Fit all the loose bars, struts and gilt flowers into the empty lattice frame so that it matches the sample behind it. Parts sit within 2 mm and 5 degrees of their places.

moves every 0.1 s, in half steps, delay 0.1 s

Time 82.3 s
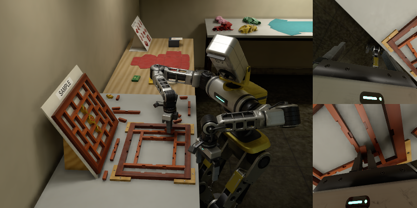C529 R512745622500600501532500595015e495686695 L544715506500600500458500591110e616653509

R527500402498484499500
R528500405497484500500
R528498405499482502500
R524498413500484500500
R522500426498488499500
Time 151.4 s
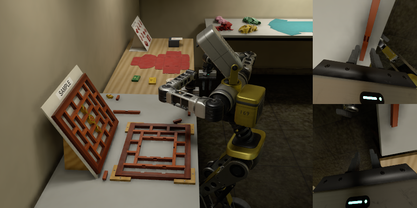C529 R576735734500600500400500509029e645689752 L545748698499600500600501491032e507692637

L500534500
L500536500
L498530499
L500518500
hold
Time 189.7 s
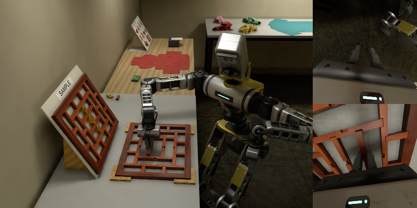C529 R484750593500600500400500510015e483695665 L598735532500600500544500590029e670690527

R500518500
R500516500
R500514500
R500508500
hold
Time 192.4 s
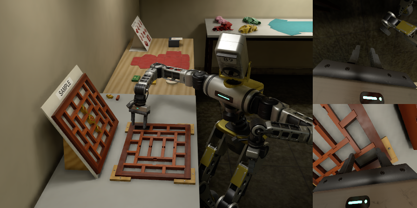C529 R466745642491598483411500546064e497692718 L598735532500600500544500590029e670690527

R440500588491522505500
R437500585492524507500
R432500584492524507500
R429500579492522507500
R426500577492522507500
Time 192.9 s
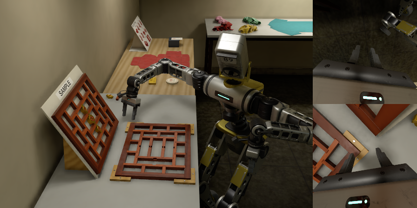C529 R449745666481596478423500564064e508690731 L598735532500600500544500590029e670690527

R423500574493522509500
R421500570493522509500
R417500565493524509500
R414500562494524511500
R412500561495522509500
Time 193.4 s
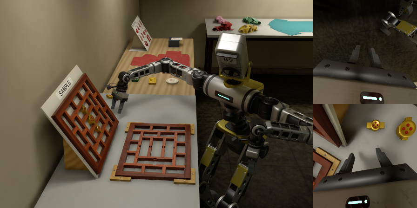C529 R428745686469592475438501579064e509690732 L598735532500600500544500590029e670690527

R413500554495522509500
R417500545495520509500
R428500538495518509500e465502460 Le499500502
R445500528497514508500
R461498518499510507500
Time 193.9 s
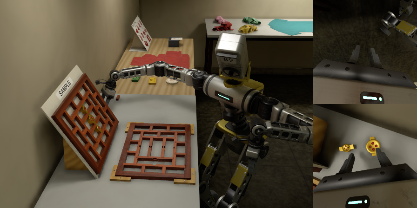C529 R405745700458588478455501589064e500692723 L598735532500600500544500590029e670690527

R475504509
R485504506
R493506502500502500500
R498506499
hold
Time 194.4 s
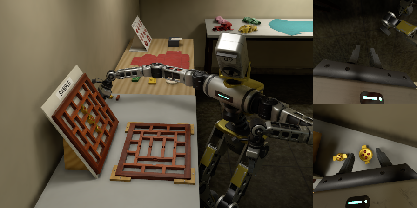C529 R399746703454587480459500591064e496693717 L598735532500600500544500590029e670690527

R500502500
hold
hold
R501518498
R500534500
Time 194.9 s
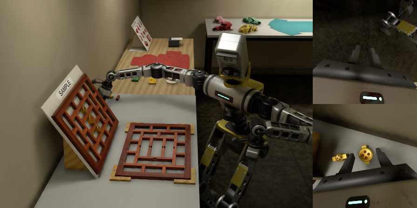C529 R399746703454587480460500592064e496693717 L598735532500600500544500590029e670690527

R499536502
R500530500
R502516501
hold
R500500500
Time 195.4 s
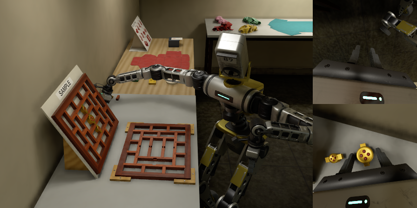C529 R399754703454587480460500591064e495695716 L598735532500600500544500590029e670690527

R500500500500500500460
R500500500500502500460
R500500500500502500460
R500500500500500500490
R500500500500500500490
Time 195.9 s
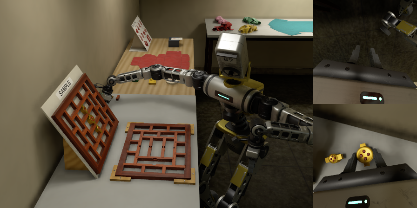C529 R399754703454587480460500592046e495695717 L598735532500600500544500590029e670690527

R500500500500500500490
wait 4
R500476500
R503456500
R514454495
R527468488500502500500
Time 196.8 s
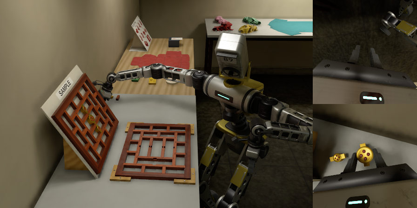C529 R399748703454587480460500592046e496694718 L598735532500600500544500590029e670690527

R547482478500506500500
R567494469500508500500
R583500461498508499500
R592502453498510499500
R593500445498510499500
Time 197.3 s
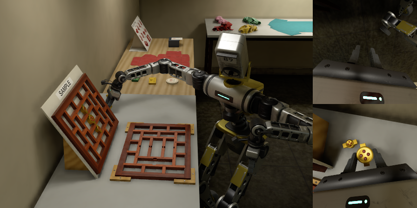C529 R416745695453587484467500594046e507691730 L598735532500600500544500590029e670690527

R592500443498510499500
R590502438498510499500e527498521
R587502436501510498500e517500511
R584500434501510498500e505502504
R584502431500510497500
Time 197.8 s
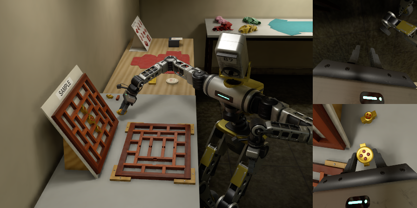C529 R441745679451586489476499597046e517689738 L598735532500600500544500590029e670690527

R580502426498510499500
R576502422500510500500
R571500421500510500500
R568500419498512499500
R566502415500512497500
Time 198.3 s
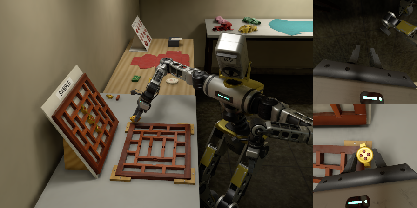C529 R462745658450586493486500599046e510690733 L598735532500600500544500590029e670690527

R561502411501510498500e419514415
R558500408500510500500
R554498408500510500500
R552502406498510499500
R546502404498512499500
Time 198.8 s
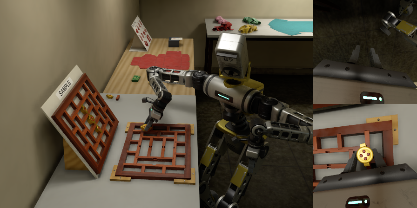C529 R479745633450587498496500600046e490695708 L598735532500600500544500590029e670690527

R543500402500510500500e467510363
R541500401500510500500e480496366
R535498408500508500500e493478378
R528500421498508499500e501464400
R518500441498506499500e505466425
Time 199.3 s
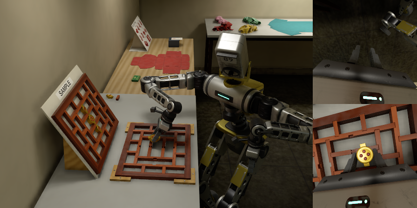C529 R490745607450587503506500600046e482695672 L598735532500600500544500590029e670690527

R512498459e509470449
R507498475500502500500e506482469
R505498486
R502502494
R498504499
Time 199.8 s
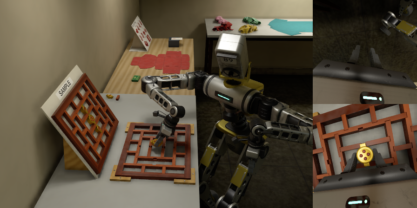C529 R492745599450587505509500600046e484689659 L598735532500600500544500590029e670690527

R500506500
hold
hold
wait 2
R499510502
R499520502
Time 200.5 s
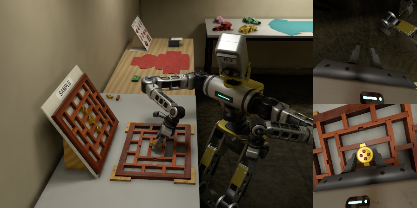C529 R492745599450587505509500600046e484689658 L598735532500600500544500590029e670690527

R499522502
R500518500
R500518500
R500520500
R500518500
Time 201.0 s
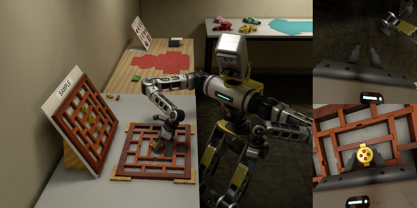C529 R492751599450587505509500600046e484692658 L598735532500600500544500590029e670690527

R500514500
hold
hold
R500504500500502500514
hold
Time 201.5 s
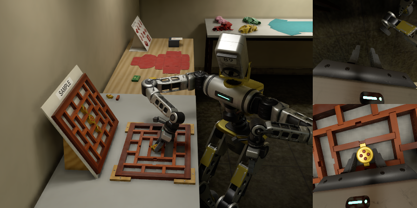C529 R492753599450587504509500600046e484694658 L598735532500600500544500590029e670690527

hold
hold
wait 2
R500476500
R500454503500498500500
R496456512500496497500
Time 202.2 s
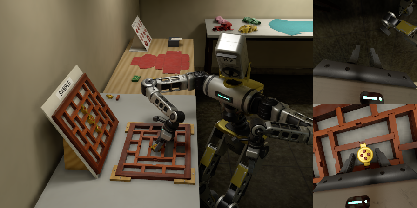C529 R492750599450587505509500600060e484693658 L598735532500600500544500590029e670690527

R488470526499492494490
R479484544499486492500
R473496565500482490480
R465500582500478487500e503492626
R459500589501474486471e516492639
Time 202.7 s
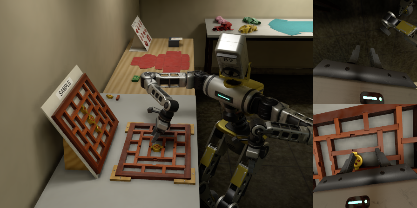C529 R487745611456590499497500600060e482689674 L598735532500600500544500590029e670690527

R458500594502472484500
R459500595503472482500
R461500593505472484500
R459500592505472486500
R458500594505472486500
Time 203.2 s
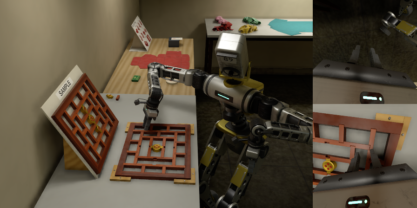C529 R476745637472596491471500596031e492689711 L598735532500600500544500590029e670690527

R457500595507472485500
R458500594507470485500
R458500594508470486500
R458500594510472487500
R458500594510472487500
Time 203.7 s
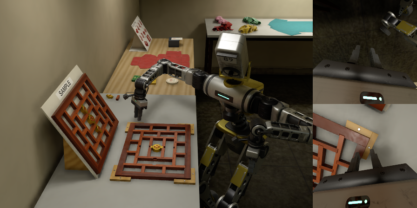C529 R464745663488599492446500584031e506691729 L598735532500600500544500590029e670690527

R458500594510472487500
R458500594511472489500
R458500594513470490500
R461500593513470490500
R461500593513472490500
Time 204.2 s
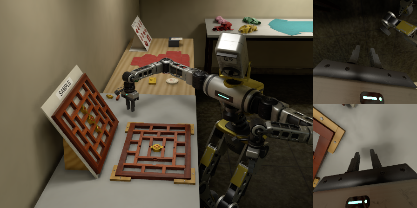C529 R452745689501600500426500567031e510691732 L598735532500600500544500590029e670690527

R458500594515472491500
R456500593516472492500
R456500593515470494500
R458500594515470494500
R458500594516472495500
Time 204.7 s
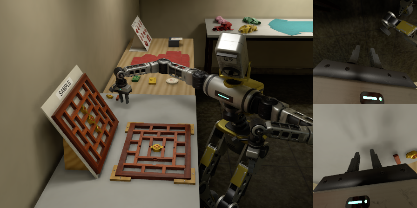C529 R441745715507599513411501545031e506690729 L598735532500600500544500590029e670690527

R458500594516472495500
R457500591516472495500
R461500583515474497500e472496468 Le500502500
R465500572514476498500
R471496554512482501500
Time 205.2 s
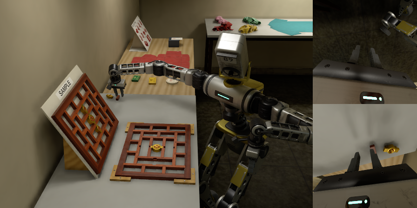C529 R430745739507596528402501522031e499691722 L598735532500600500544500590029e670690527

R479500537509488502500
R487504523507492501500
R493508512
R494508505502498501500
R499506502
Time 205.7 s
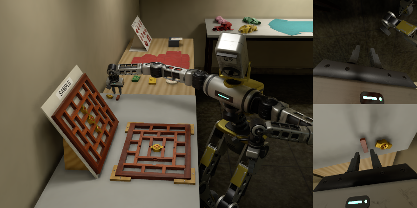C529 R426746747505594534401500514031e495691716 L598735532500600500544500590029e670690527

R500504500
hold
hold
hold
R500516500
R500532500
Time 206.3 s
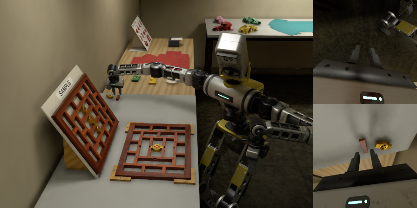C529 R426747747504594534401500513031e495691716 L598735532500600500544500590029e670690527

R500536500
R500530500
R500518500
hold
hold
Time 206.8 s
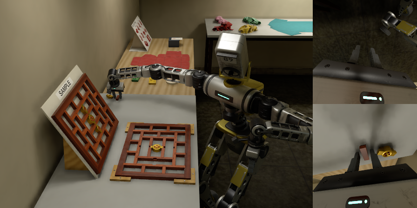C529 R426754747504594534401500513031e494694715 L598735532500600500544500590029e670690527

R500498500500498500469
hold
R500500500500500500500
hold
hold
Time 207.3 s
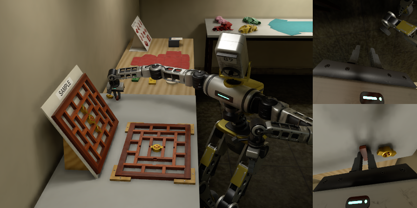C529 R426754747504594534401500513015e495694715 L598735532500600500544500590029e670690527

hold
R500476500
R501456498
R505454486
R509466472
R517482452
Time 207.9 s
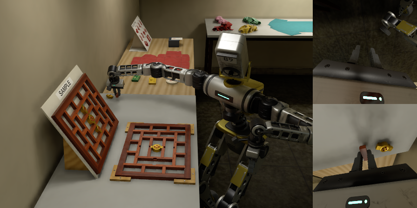C529 R427747746504594534401500513015e496691718 L598735532500600500544500590029e670690527

R524494433
R532500416
R535502406498500499500
R536502401
R535502398
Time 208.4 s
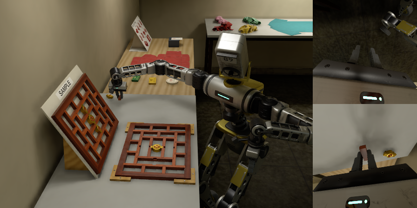C529 R434745726504594535401499512015e502691725 L598735532500600500544500590029e670690527

R537502400498498499500
R537502400
R535502398
R535502398
R537500400
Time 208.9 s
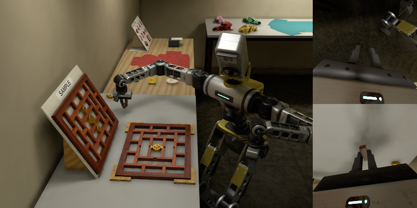C529 R444745699503594534401499511015e500691723 L598735532500600500544500590029e670690527

R536500401e473494464 Le498500499
R536502401e470492457
R534500400500498500500
R536500401
R536500401
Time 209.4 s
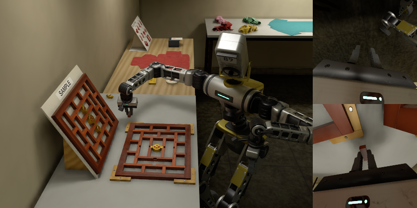C529 R454745672503594535401499511015e492690712 L598735532500600500544500590029e670690527

R536502401498500499500
R536502401
R535500403
R535500403e480492421 Le498500499
R536500401500498500500e484480417 Le498500499
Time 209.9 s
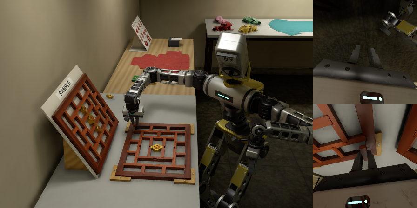C529 R463745644503594534401500510015e485691694 L598735532500600500544500590029e670690527

R536498401e488482410
R536500401e496482411
R535500403e501484410
R535500403e507492409
R536500401498498499500e514500407
